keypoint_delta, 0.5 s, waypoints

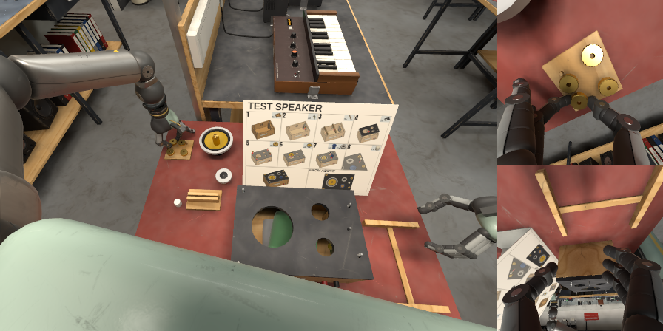R 430 511 147, -57 82 7, -12 1 -99, 70, tips 0 -45 145, 23 44 147, 0 43 147, -23 43 147. L -288 647 515, -1 100 -1, -60 -1 -80, 20, tips 0 19 144, 23 -85 143, 0 -19 146, -23 -79 144. Base. Camera 1474, 0 85 53, 100 0 0

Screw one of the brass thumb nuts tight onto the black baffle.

R500500500500500505499500496t500500500i500500500m500500500r500501500 L500490500509501512491500488t500480491i500495497m500530486r500502500 B500500500
